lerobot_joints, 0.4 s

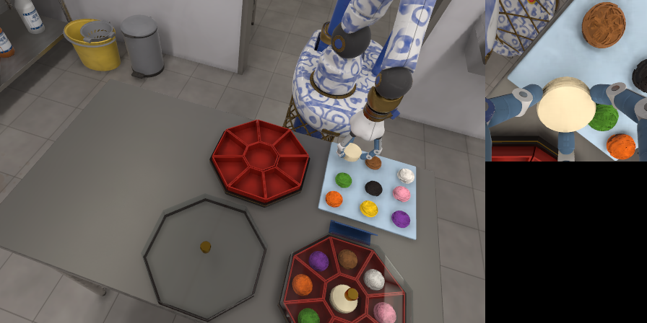R joints -53 8 -35 141 9 32 -2, 327 97 72, 1 1 -100, 97 24 1, 53, tips 0 -34 146, 30 18 146, -30 18 146. Torso joints 534. Base. Camera 937 -99 757, -55 -11 -83, -30 95 7
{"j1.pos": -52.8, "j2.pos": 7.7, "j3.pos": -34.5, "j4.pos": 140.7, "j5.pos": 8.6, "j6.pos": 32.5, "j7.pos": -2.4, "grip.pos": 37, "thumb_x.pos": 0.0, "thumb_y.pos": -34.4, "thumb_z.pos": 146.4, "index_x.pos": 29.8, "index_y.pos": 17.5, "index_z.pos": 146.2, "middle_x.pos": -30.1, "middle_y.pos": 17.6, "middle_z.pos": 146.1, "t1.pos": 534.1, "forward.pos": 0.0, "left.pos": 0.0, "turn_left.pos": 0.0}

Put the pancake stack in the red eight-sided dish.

{"j1.pos": -38.8, "j2.pos": 8.8, "j3.pos": -38.2, "j4.pos": 136.9, "j5.pos": 9.4, "j6.pos": 36.4, "j7.pos": -27.4, "grip.pos": 27, "thumb_x.pos": 0.0, "thumb_y.pos": -29.3, "thumb_z.pos": 145.3, "index_x.pos": 23.7, "index_y.pos": 14.1, "index_z.pos": 144.6, "middle_x.pos": -24.3, "middle_y.pos": 13.9, "middle_z.pos": 144.5, "t1.pos": 534.1, "forward.pos": 0.0, "left.pos": 0.0, "turn_left.pos": 0.0}
